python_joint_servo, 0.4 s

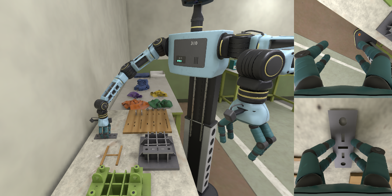R joints 45 42 -79 51 -104 55 -39, 477 -381 6, 0 0 -100, -66 -75 0, 32, tips 18 -24 130, 19 24 130, -19 24 130, -19 -24 130. L joints 82 81 -87 110 -93 87 -74, 422 379 311, 0 0 -100, -24 -97 0, 63, tips 19 39 131, 19 -40 131, -19 -40 131, -19 40 131. Torso joints 937. Base. Camera 838 455 583, -63 -70 -35, -73 68 -3
right.servo_j([0.790, 0.733, -1.371, 0.888, -1.820, 0.957, -0.675])
right.gripper.move(0.032)
right.move_thumb(0.018, -0.024, 0.130)
right.move_index(0.019, 0.024, 0.130)
right.move_middle(-0.019, 0.024, 0.130)
right.move_ring(-0.019, -0.024, 0.130)
left.servo_j([1.435, 1.408, -1.510, 1.923, -1.621, 1.510, -1.298])
left.gripper.move(0.063)
left.move_thumb(0.019, 0.039, 0.131)
left.move_index(0.019, -0.040, 0.131)
left.move_middle(-0.019, -0.040, 0.131)
left.move_ring(-0.019, 0.040, 0.131)
torso.move(0.937)
base.move(0.000, 0.000, 0.000)

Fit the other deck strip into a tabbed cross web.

right.servo_j([0.819, 0.840, -1.373, 1.075, -1.844, 1.014, -0.588])
right.gripper.move(0.018)
right.move_thumb(0.018, -0.011, 0.126)
right.move_index(0.019, 0.003, 0.123)
right.move_middle(-0.019, 0.003, 0.123)
right.move_ring(-0.019, -0.003, 0.123)
left.servo_j([1.435, 1.415, -1.510, 1.930, -1.621, 1.509, -1.298])
